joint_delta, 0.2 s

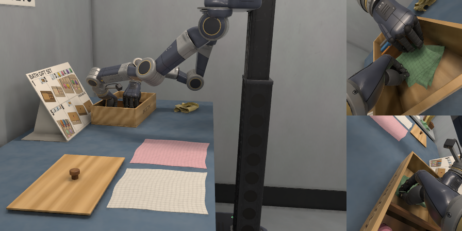R joints 35 23 -45 83 52 -89 -72, 440 -108 39, 0 0 -100, 8 100 0, 0, tips 15 37 124, 22 51 126, 6 51 126, -13 48 122, -28 49 109. L joints -9 56 -37 26 71 -72 -91, 548 -65 23, 2 -4 -100, 24 97 -4, 0, tips 14 -53 121, 22 -50 125, 4 -46 125, -13 -47 121, -27 -49 109. Torso joints 636. Base. Camera 102 1585 475, 9 -96 -26, -100 -9 2

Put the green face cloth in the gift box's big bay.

Rt505534483i496480490m499489495r500499500l500500500 L499500500496499503497500t505476486i497518491m501509494r500500500l500500500 B500500500
